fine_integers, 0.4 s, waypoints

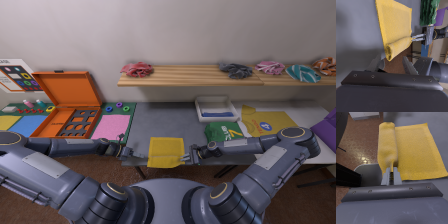R 314 -94 27, 0 75 -66, 100 1 0, 8. L 309 177 75, 0 -77 -64, -23 -62 75, 61. Base. Head 0 48. Camera 51 0 773, 67 0 -74, 0 -100 0
31362,-9414,2698,-17061,-17246,-7788,801,30943,17736,7508,22519,-2573,1271,6090,0,0,0,19,8368

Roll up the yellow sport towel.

31405,-9442,2561,-17105,-17264,-7780,401,31084,15921,7229,20365,-11224,5279,6391,1,15,0,45,8361
